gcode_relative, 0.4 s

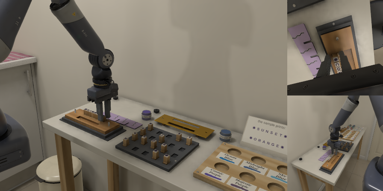R 466 -27 47, 0 0 -100, -99 -14 0, 26. Camera -95 -801 493, 66 66 -36, 71 -70 1

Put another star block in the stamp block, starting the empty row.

G91 G1 X-0.6 Y-3.9 Z17.8
